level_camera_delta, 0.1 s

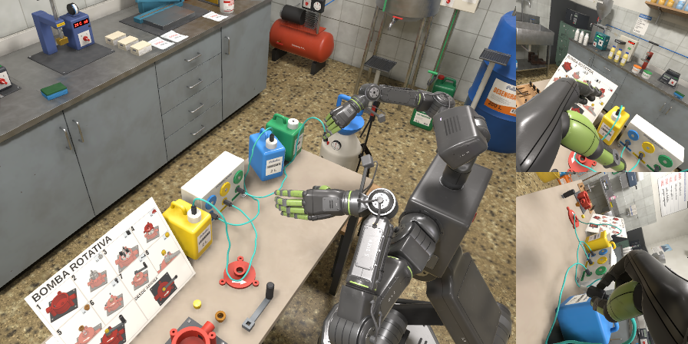R 300 957 1295, -57 82 4, -46 -28 -84, 3, tips 16 35 124, 15 62 126, 7 45 62, -10 43 56, -22 42 51. L 136 774 797, -46 52 72, 88 18 43, 96, tips 15 12 123, 21 -106 124, 4 -106 125, -13 -107 122, -28 -104 102. Base. Camera 1180, 3 66 75, 100 -4 0

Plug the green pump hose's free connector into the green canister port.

R492480550514492509497t501514495i503486495m500500500r500500500l500500500 L500500500 B500500500
